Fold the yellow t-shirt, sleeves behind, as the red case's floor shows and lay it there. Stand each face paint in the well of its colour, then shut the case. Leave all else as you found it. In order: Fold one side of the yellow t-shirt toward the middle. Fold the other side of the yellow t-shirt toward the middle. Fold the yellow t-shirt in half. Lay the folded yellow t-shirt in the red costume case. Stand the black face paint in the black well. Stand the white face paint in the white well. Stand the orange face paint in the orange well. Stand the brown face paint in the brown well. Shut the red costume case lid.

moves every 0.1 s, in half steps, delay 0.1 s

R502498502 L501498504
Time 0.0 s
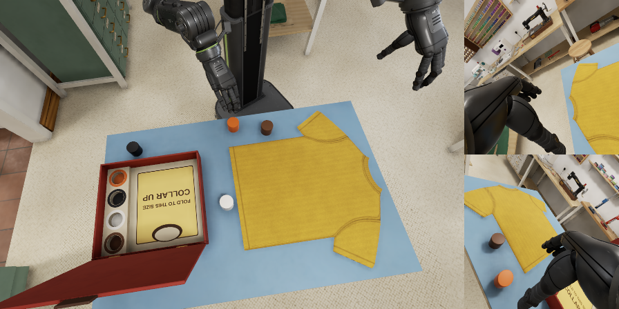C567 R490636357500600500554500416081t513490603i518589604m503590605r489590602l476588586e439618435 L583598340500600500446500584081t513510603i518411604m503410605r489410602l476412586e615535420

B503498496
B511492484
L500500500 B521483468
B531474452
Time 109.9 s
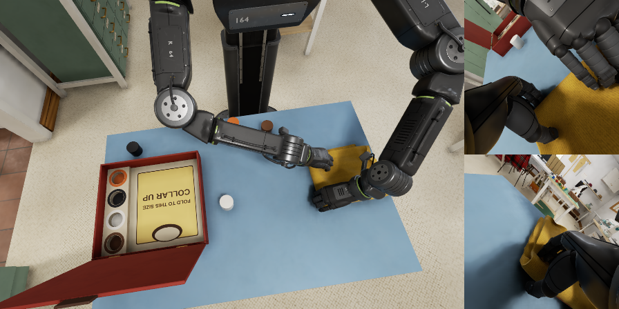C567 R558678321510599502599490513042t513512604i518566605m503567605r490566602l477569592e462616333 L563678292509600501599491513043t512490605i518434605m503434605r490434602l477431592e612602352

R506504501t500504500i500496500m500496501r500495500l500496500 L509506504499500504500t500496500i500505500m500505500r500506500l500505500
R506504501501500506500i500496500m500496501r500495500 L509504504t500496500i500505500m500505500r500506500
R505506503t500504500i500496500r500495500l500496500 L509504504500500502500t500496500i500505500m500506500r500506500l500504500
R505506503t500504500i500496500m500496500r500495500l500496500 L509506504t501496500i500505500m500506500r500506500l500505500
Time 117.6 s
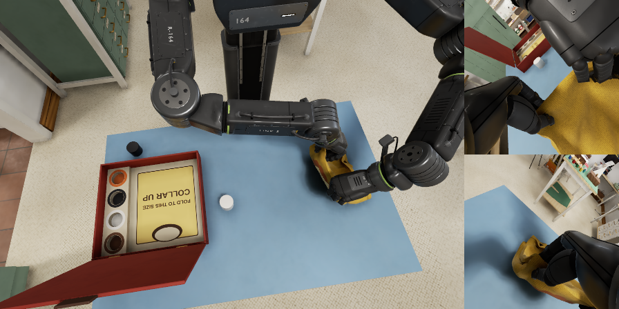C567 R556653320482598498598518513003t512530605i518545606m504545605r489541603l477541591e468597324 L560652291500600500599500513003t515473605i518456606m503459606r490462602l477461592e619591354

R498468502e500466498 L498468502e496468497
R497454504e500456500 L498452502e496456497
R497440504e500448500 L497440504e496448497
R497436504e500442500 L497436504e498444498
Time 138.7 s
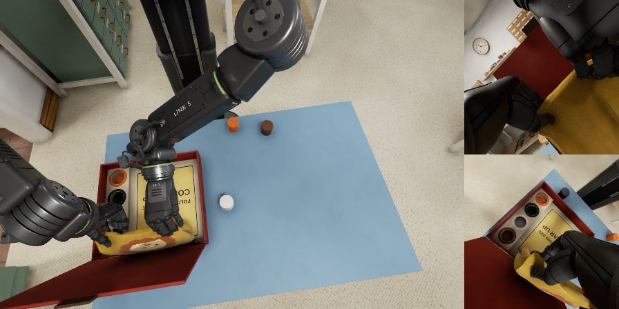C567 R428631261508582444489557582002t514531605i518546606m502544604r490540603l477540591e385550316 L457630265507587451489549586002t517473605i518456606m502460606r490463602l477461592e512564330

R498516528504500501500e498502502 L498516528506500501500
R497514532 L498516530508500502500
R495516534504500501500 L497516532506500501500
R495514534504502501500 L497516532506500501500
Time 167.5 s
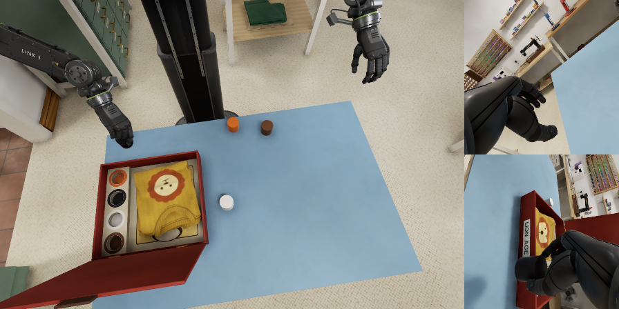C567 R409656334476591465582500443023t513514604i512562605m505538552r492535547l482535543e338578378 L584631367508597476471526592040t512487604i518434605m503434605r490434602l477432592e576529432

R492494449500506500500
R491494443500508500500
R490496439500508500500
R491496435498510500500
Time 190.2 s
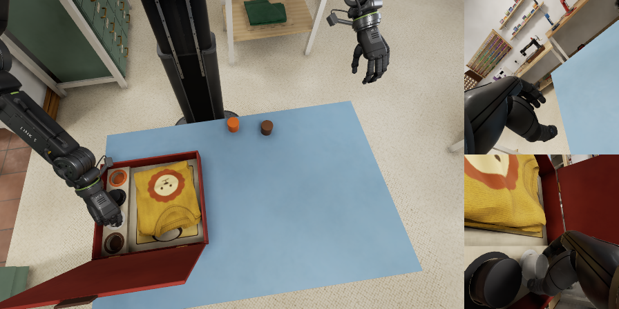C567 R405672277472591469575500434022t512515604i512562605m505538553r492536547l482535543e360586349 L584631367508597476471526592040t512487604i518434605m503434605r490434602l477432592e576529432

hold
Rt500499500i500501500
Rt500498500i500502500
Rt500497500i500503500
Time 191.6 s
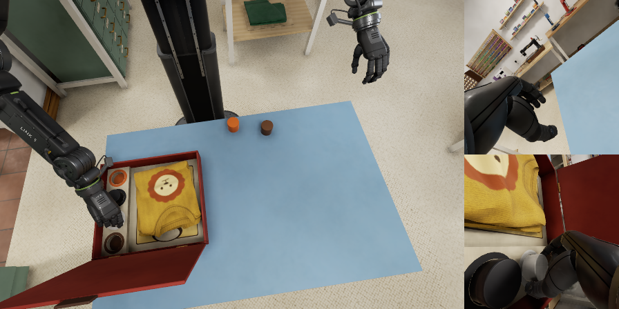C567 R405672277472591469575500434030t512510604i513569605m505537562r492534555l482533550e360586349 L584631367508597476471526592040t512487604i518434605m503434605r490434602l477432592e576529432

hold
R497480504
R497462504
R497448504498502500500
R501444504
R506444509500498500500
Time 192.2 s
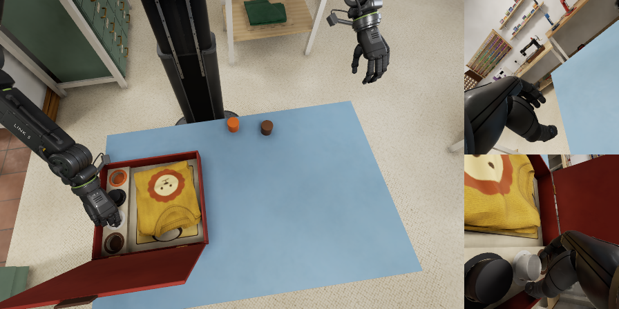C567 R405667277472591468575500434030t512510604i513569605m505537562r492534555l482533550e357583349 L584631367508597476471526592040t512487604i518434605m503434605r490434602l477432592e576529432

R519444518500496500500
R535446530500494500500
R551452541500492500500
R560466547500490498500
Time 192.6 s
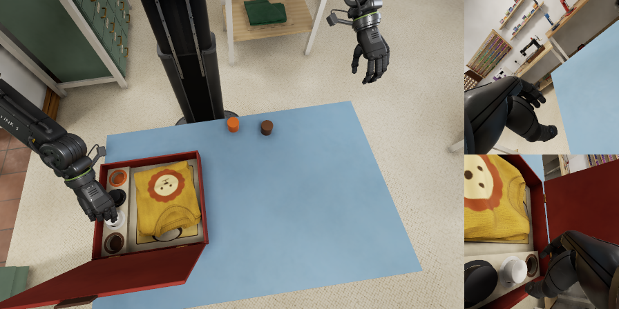C567 R408658279473591468576500435030t512510604i513569605m505537562r492534555l482533550e352579349 L584631367508597476471526592040t512487604i518434605m503434605r490434602l477432592e576529432

R563480552500490498500
R564492554500490500500
R567496559500490500500e516518499
R571498564500490500500
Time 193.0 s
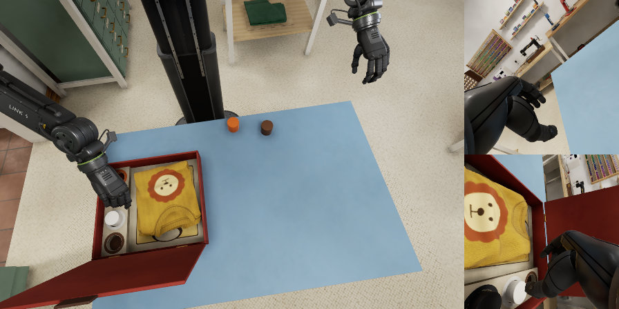C567 R418653287475591466580500440030t512510604i513569605m505537562r492534555l482533550e352580350 L584631367508597476471526592040t512487604i518434605m503434605r490434602l477432592e576529432

R572496566500490500500
R576496569500490500500
R577496571500488500500
R580498576500488500500
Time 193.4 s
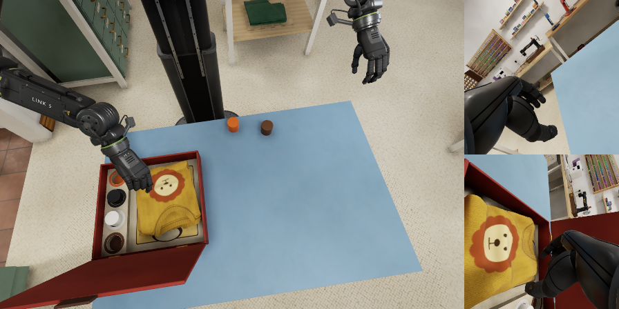C567 R431653298477591464583500445030t512510604i513569605m505537562r492534555l482533550e356584350 L584632367508597476471526592040t512487604i518434605m503434605r490434602l477432592e576529432

R582498578500488498500
R581498580500490498500
R581498580500490500500e550536506
R581498580500488500500
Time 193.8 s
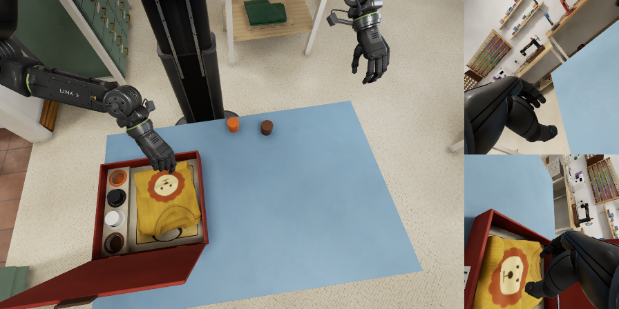C567 R446652311479591463587499450030t512510604i513569605m505537562r492534555l482533550e363591352 L584632367508597476471526592040t512487604i518434605m503434605r490434602l477432592e576529432

R579498580500488500500
R577498579500488500500
R576498577500490500500
R574498575500490500500
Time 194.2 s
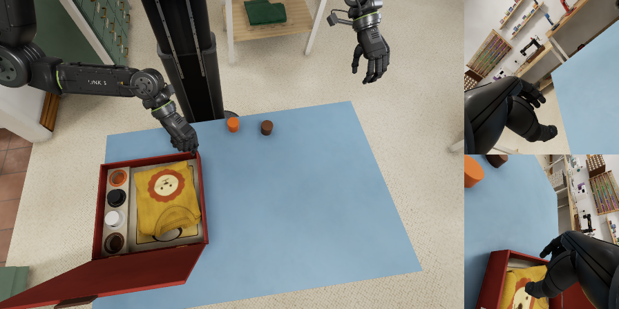C567 R460652325482591462590500456030t512510604i513569605m505537562r492534555l482533550e373597354 L584632367508597476471526592040t512487604i518434605m503434605r490434602l477432592e576529432

R571498572500490498500e560528515
R567500569500490498500
R564500566500490498500
R559502561500490500500
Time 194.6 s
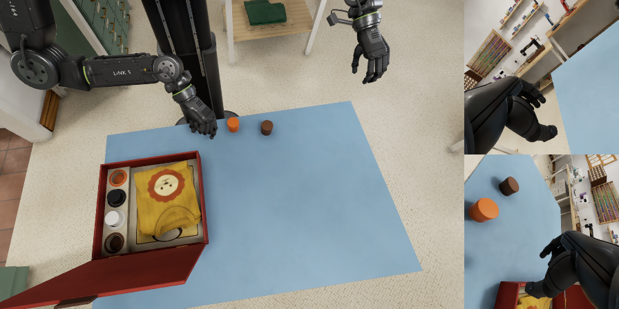C567 R473652337484591461592499461030t512510604i513569605m505537562r492534555l482533550e383603357 L584632367508597476471526592040t512487604i518434605m503434605r490434602l477432592e576529432

R556506556500492500500
R550512555500494500500
R547518551500494500500
R543524548
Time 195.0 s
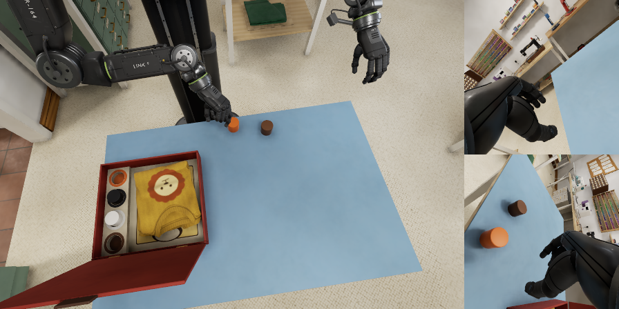C567 R483653347486590460594500466030t512510604i513569605m505537562r492534555l482533550e393606361 L584632367508597476471526592040t512487604i518434605m503434605r490434602l477432592e576529432

R540526543500494498500e543508519
R535526540e540506516
R530522533500496498500e534506515
R520514522
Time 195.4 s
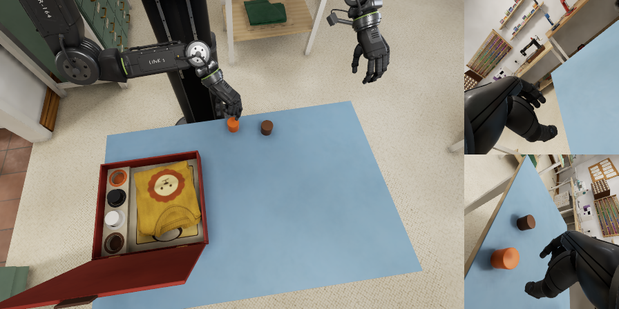C567 R491658354487590459595499469030t512510604i513569605m505537562r492534555l482533550e400608365 L584631367508597476471526592040t512487604i518434605m503434605r490434602l477432592e576529432

R510506512500498500500
hold
hold
hold
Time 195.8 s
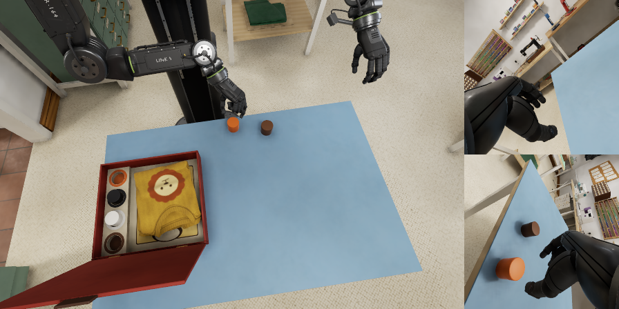C567 R494660357488590459595500470030t512510604i513569605m505537562r492534555l482533550e403609366 L584632367508597476471526592040t512487604i518434605m503434605r490434602l477432592e576529433

R498504500t500497500i500503500
R498512498t500496500i500504500
R499520496
R499524496
R498526498
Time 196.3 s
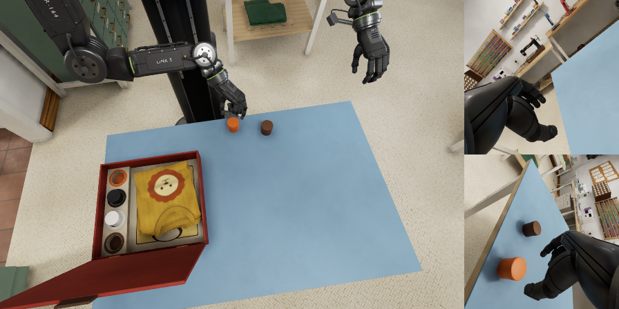C567 R494661357488590459595500470035t512507604i513572605m505537562r492534555l482533550e403609367 L584632367508597476471526592040t512487604i518434605m503434605r490434602l477432592e576529433

R498530500
R498530502
R498530502
R498530500
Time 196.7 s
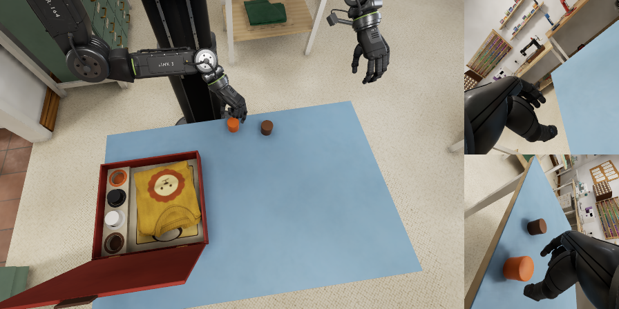C567 R494666357488591459595500470036t512506604i513572605m505537562r492534555l482533550e404609368 L584631367508597476471526592040t512487604i518434605m503434605r490434602l477432592e576529433

R498528500
R498524502
R498520502
hold
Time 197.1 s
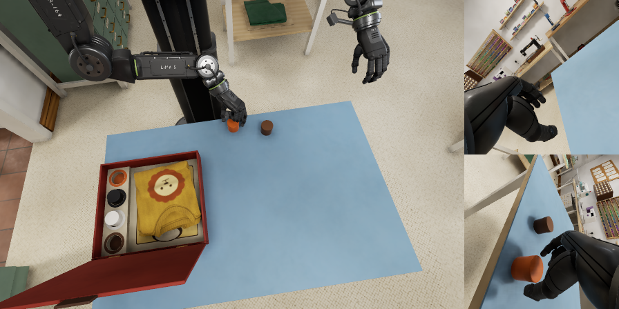C567 R494671356488590459595500470036t512506604i513572605m505537562r492534555l482533550e405609369 L584632367508597476471526592040t512487604i518434605m503434605r490434602l477432592e576529433

hold
hold
hold
Rt501506500i500495500
hold
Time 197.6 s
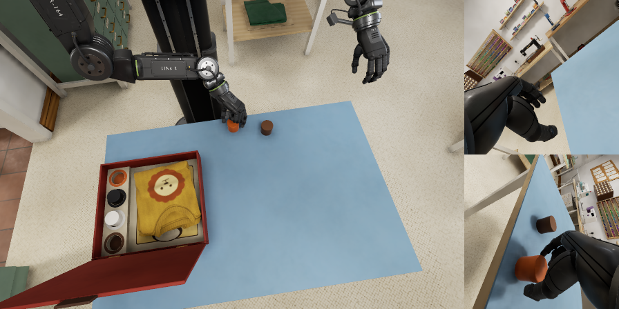C567 R494673357488590459595500470036t512506604i513572605m505537562r492534555l482533550e405610369 L584632367508597476471526592040t512487604i518434605m503434605r490434602l477432592e576529433

Rt500506500
Rt500504500i500495500
Rt500504500i500495500
Ri500495500
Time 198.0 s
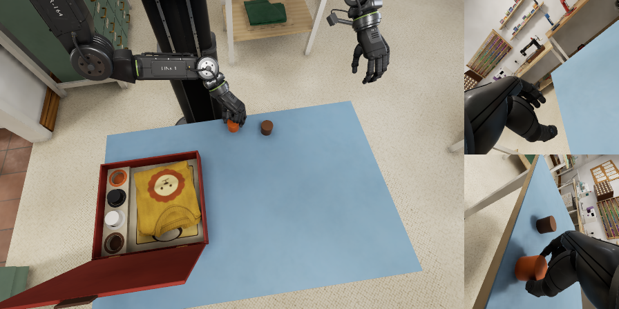C567 R494673357488590459595500470026t513513604i513566606m505537562r492534555l482533550e405610369 L584632367508597476471526592040t512487604i518434605m503434605r490434602l477432592e576529433

Rt500504500i500495500
Rt500503500
Rt500508499i501491499m500500498r500500498l501500499
Rt501513498i502487497m500500497l501500498
Rt501514498r500500497
Rt501516497i501486497m500500497l501500498
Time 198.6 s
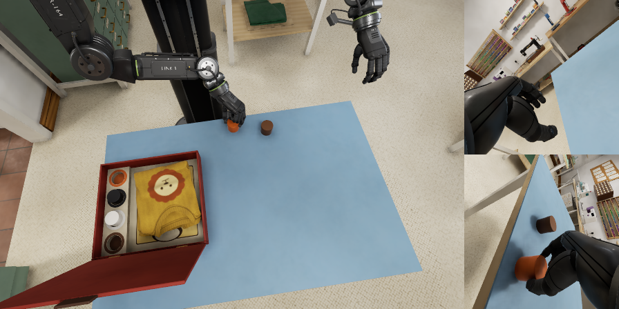C567 R494673357488590459595500470023t513514605i513563606m505537561r492534554l482533549e405610369 L584632367508597476471526592040t512487604i518434605m503434605r490434602l477432592e576529433

Rr500500498l500500498
Rm500500497r500500498
Rt501515497r500500498l500500498
hold
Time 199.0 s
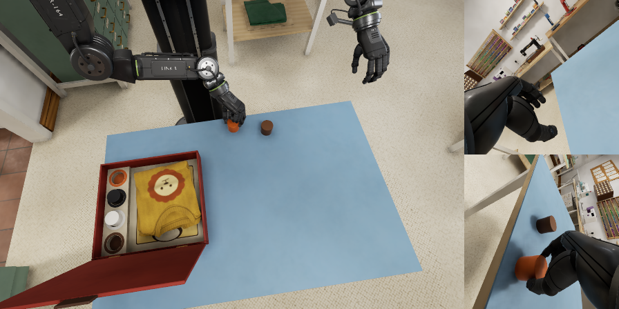C567 R494673356488590459595500470022t513515604i513563605m505537557r492534551l482533546e405610369 L584632367508597476471526592040t512487604i518434605m503434605r490434602l477432592e576529433

Rm500500498r500500498l500501498
hold
hold
Rm500500498r500501498l500501499
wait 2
R498490500
R498480500500502500500
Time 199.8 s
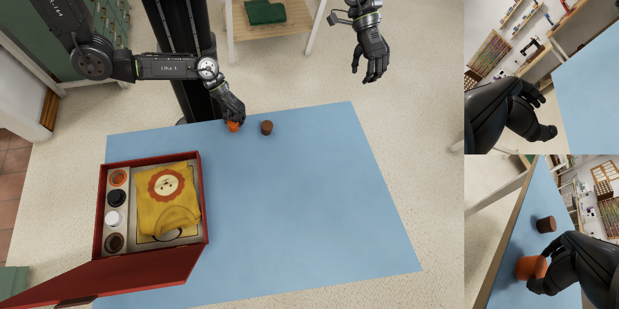C567 R494673356488591459595500470022t513515604i513563605m505537553r492534548l482535543e405610369 L584632367508597476471526592040t512487604i518434605m503434605r490434602l477432592e576529433

R500466500m500501499r500501499e498496489
R498460502500504500500
R500454502500504500500
R498452502500504500500
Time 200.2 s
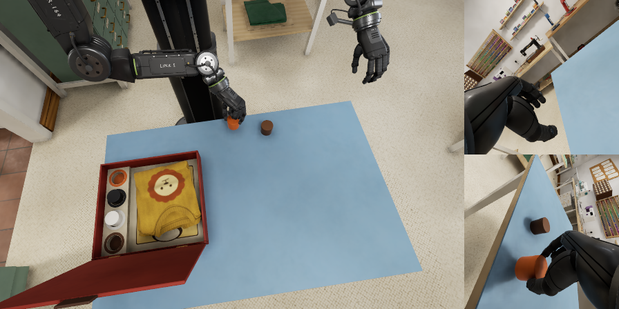C567 R494667357487591460595500469022t513515604i513563605m505538553r492535547l482535543e405609368 L584631367508597476471526592040t512487604i518434605m503434605r490434602l477432592e576529432

R498450500500504500500
R498452500500504500500
R498458500500504500500
R500466500500504500500
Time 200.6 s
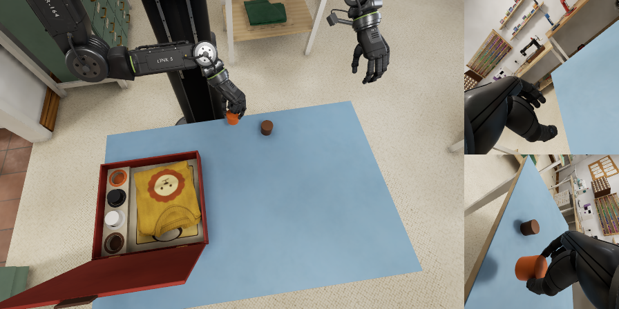C567 R494659357486591460594500466023t513515604i513563605m505538552r492535547l482535543e404609368 L584632367508597476471526592040t512487604i518434605m503434605r490434602l477432592e576529432

R500478500
hold
R498496502
hold
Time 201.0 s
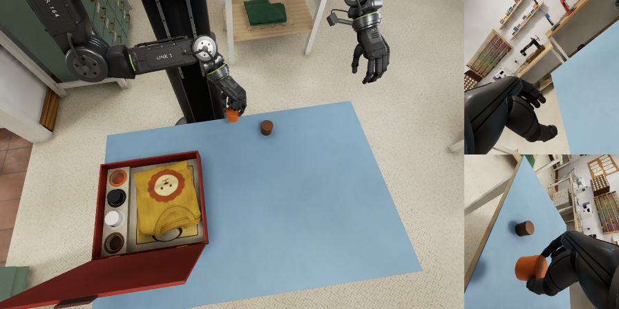C567 R494656356486591460594500465023t513515604i513563605m505538552r492535547l482535543e404609367 L584632367508597476471526592040t512487604i518434605m503434605r490434602l477432592e576529432

hold
R488498487500504500500
R477496475500506500500
R467494464500510500500e477494481
R461494459500512500500
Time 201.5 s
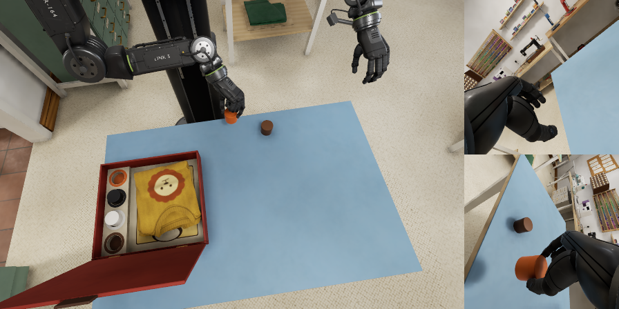C567 R492655354485591461593500463023t513515604i513563605m505538552r492535547l482535543e403609367 L584632367508597476471526592040t512487604i518434605m503434605r490434602l477432592e576529432

R460494457500512500500
R456494454500514500500
R455494452498514500500
R451494451498516500500
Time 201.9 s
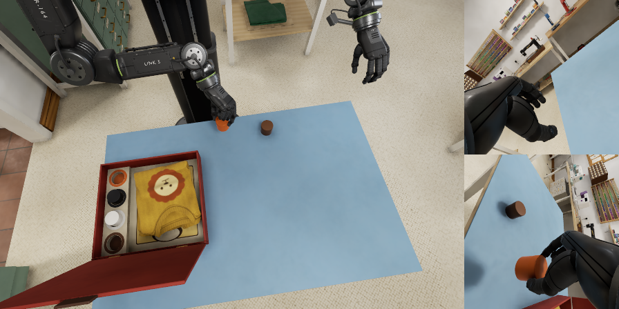C567 R485654346482591462590500456023t513515604i513563605m505538552r492535547l482535543e397608364 L584632367508597476471526592040t512487604i518434605m503434605r490434602l477432592e576529432

R449494449498516500500
R447492448500516500500
R446494446500518500500
R444494445500518500500e465488482
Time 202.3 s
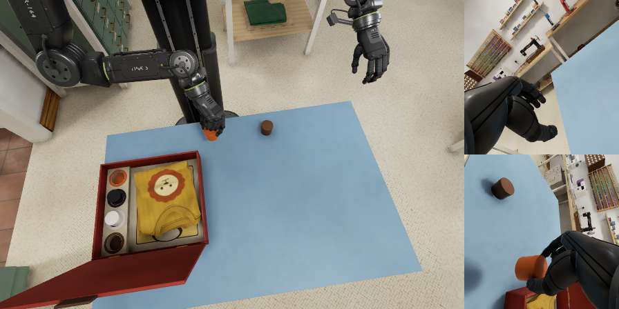C567 R476654338479591464585499448023t513515604i513563605m505538552r492535547l482535543e391606362 L584632367508597476471526592040t512487604i518434605m503434605r490434602l477432592e576529432

R442494445500520500500e465486482
R438494446500520502500
R437496448500520502500
R435498450500522502500
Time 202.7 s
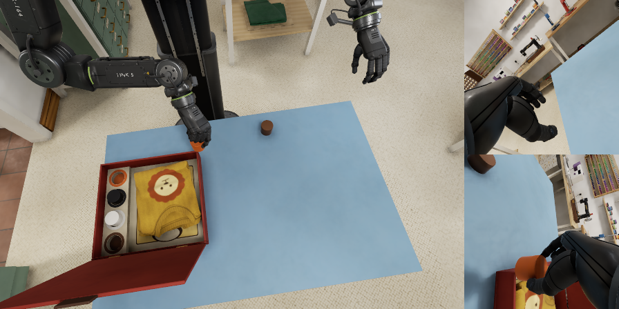C567 R466653328474591467579500438023t513515604i513563605m505538552r492535547l482535543e384604359 L584632367508597476471526592040t512487604i518434605m503434605r490434602l477432592e576529432

R435498450498528500500
R431498449498532500500
R429498450498536500500
R427498448500538500500e476490497
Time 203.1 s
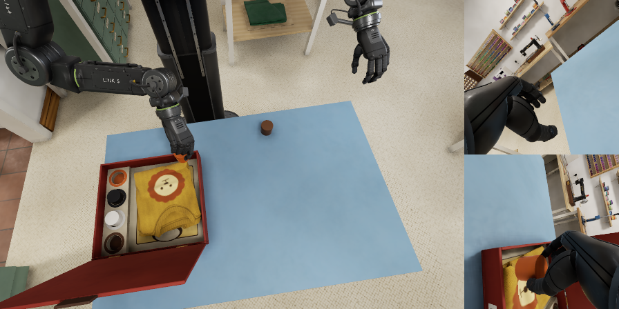C567 R455653319469591471567500426023t513515604i513563605m505538552r492535547l482535543e378602359 L584632367508597476471526592040t512487604i518434605m503434605r490434602l477432592e576529432

R427498448500538500500e478490496
R427498448500538500500e481490494
R425500450500540502500e482492498
R426500452500540502500e487496503
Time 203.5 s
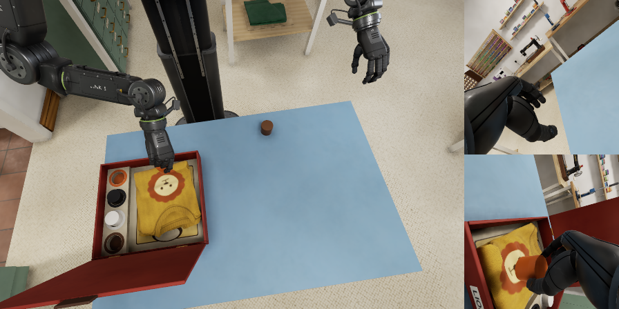C567 R442653310464591479549500413023t513515604i513563605m505538552r492535547l482535543e374601359 L584632367508597476471526592040t512487604i518434605m503434605r490434602l477432592e576529432

R429498457498540500500e498510528
R433498460498538500500e513528554
R436498466498538500500e531540576
R438500473500538502500e547544579
